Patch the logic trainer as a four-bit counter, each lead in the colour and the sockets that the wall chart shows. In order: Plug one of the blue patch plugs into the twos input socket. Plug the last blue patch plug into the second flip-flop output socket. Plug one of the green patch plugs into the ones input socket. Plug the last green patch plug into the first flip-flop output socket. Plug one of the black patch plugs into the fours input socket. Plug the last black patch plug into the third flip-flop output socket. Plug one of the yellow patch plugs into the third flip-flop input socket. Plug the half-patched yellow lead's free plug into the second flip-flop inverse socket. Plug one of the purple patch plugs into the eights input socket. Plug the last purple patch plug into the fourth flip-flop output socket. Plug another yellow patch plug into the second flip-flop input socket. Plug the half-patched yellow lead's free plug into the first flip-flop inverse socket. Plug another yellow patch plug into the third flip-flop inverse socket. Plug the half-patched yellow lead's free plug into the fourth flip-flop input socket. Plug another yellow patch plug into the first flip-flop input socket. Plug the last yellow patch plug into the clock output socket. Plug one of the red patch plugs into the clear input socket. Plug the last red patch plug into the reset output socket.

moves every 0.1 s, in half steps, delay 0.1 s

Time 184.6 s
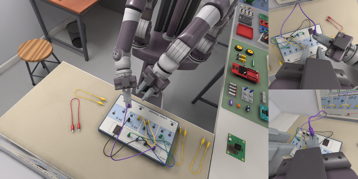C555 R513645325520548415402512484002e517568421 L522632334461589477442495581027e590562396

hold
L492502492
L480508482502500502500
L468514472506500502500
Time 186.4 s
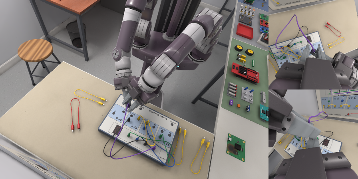C555 R513645325520548415402512484002e517568421 L509637323459589481443491581027e579575384

hold
hold
hold
L502498502500500500473
hold
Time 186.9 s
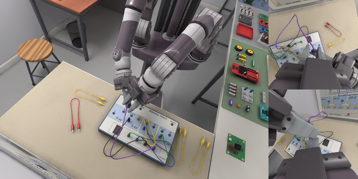C555 R513645325520548415402512484002e517568421 L509637323459589481443491581027e579575383

hold
hold
hold
hold
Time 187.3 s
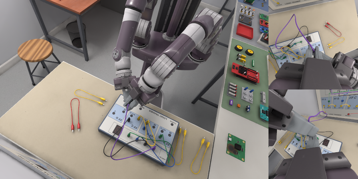C555 R513645325520548415402512484002e517568421 L509637323459589482443491581012e579575383

hold
R502498502500500500532
hold
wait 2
R500494510504500502500
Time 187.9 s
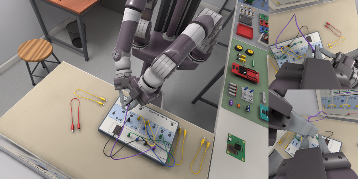C555 R513645325520548415402512484034e517568420 L509637323459590482443491581012e579575383

R496490526512500504500
R486490538520500504500e500464514 Le500504498
R472492540524502504500e494460508 Le500504502
R448496538528506504500 L498504510498500502500
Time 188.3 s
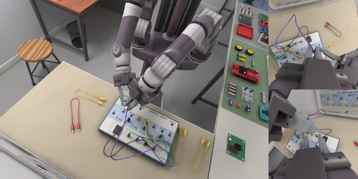C555 R511643330519556419402511485034e517564423 L509637323459589482443491581012e579575383

R420502538530512504500 L490514522494502504500
R400506540534516504500 L480528540488506506500
R394506540536516504500 L470540556484508510500
R402510540534514508500e480496488 L468552562482508510500e490480534
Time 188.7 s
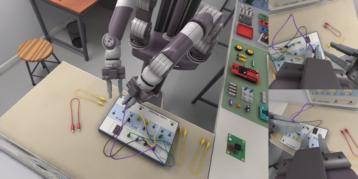C555 R495644337512573432401511495034e513557423 L506641327456587478445493583012e579573387

R424518538534508512500 L472558556484508510500
R456524530530502514500 L480560540488506508500
R484530520524496512500 L488562522492502504500
R500524512516494510500 L494564508
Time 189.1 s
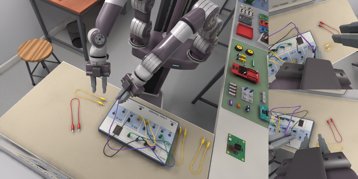C555 R478647345503587451400504502034e508557420 L499653338449581471450499586012e576572392

R504510508508496506500 L496566502
L494560498
L492548496
R502498502 L490538496
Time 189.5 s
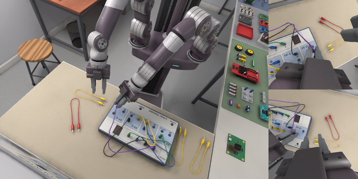C555 R478651346500591458400500500034e508558418 L498666339449581470450500586012e571579390

L490534494
L492524496
hold
L502500502
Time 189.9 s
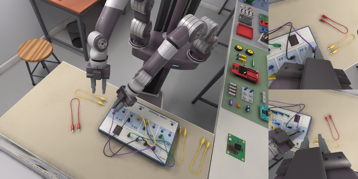C555 R478651346500591458400500500034e508558418 L495676337449581470450500586012e568585388

hold
hold
hold
hold
R504498500
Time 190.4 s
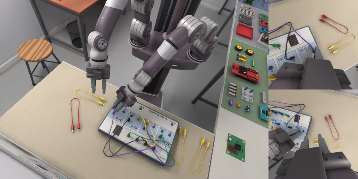C555 R478651346500591458400500500034e508558418 L495676337449580470450500586012e568586387

hold
R504498502
hold
hold
L498506502
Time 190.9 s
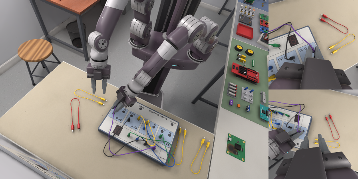C555 R478651346500591458400500500034e508558418 L495676337449580470450500586012e568586387

L496514502
L494514500
L494508496
L494506496
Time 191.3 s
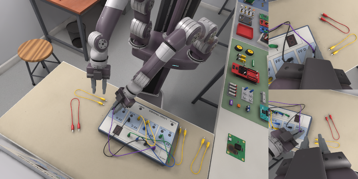C555 R478651346500591458400500500034e508558418 L493679337449581470450500586012e566588387

L494506496
L498512500
L504514502
L504512502
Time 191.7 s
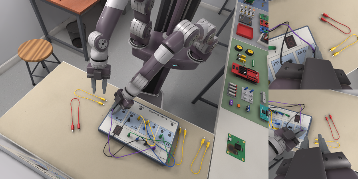C555 R478651346500591458400500500034e508558418 L492681336449580470450500586012e565590386

hold
hold
L506514504
L508516504
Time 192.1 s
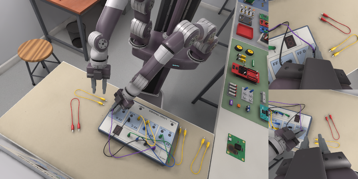C555 R478651346500591458400500500034e508558418 L492681337448580470450500586011e565591386

L510516504
hold
L510516504
hold
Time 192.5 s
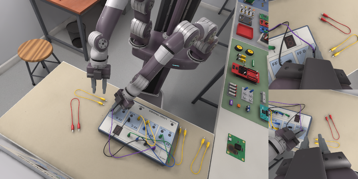C555 R478651347500591458400500500034e508558418 L492681337447579469450500586011e565592386

hold
L512522506
L514526508
L514526508
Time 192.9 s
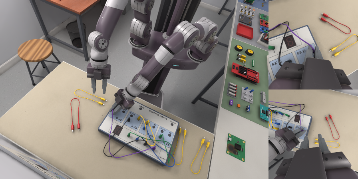C555 R478651347500591458400500500034e508558418 L492682337447579469450500586011e566592386

L514526506
hold
hold
hold
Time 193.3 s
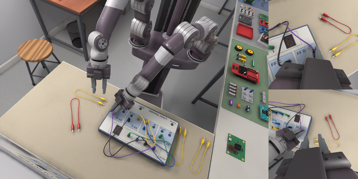C555 R478651347500591458400500500034e508558418 L492683337447579469450500586011e566593387

hold
L506524502
L498528498
L496528496
L494530494
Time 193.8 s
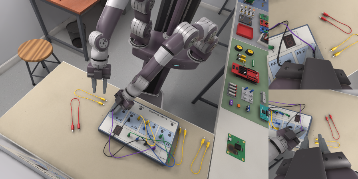C555 R479650347500591457400500500034e508558418 L492683337447579469450500586011e565593386

hold
hold
hold
L498514498
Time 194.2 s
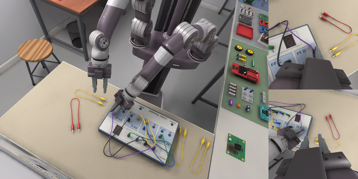C555 R479650347500590457400500500034e508558418 L492683337448580470450500586011e564593385

L502500500
L502498502
hold
R504496504500500500500
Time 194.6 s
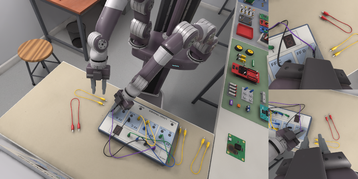C555 R478651346500591458400500500034e508558418 L492683337449581470450500586011e565592386

hold
hold
L498510498
L496522496
L494526496
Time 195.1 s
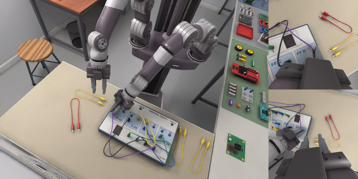C555 R478651347500591458400500500034e508558418 L492683337449580470450500586011e565592386

L494530494
hold
hold
hold
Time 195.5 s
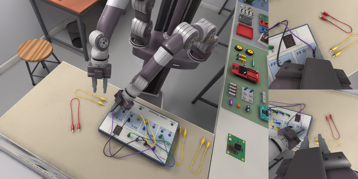C555 R479650347500591458400500500034e508558418 L492683337448580470450500586011e564593385

L498512498
L502500502
L502498502
hold
hold
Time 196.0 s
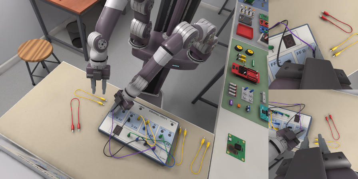C555 R478651346500591458400500500034e508558418 L492683337449580470450500586011e565592386

hold
R502506504504512494503 L502498502500500500513
R502512506506528486500
R504520510510546476500
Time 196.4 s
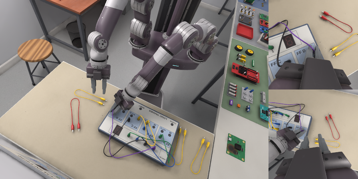C555 R478651347500591459400502503037e508558418 L492683337449580470450500586013e565592386

R504526514516562470500 L506496502
R504532516520574466500 L512486506
R504536518522584464500 L520474510
R504538520524590466500 L526464516
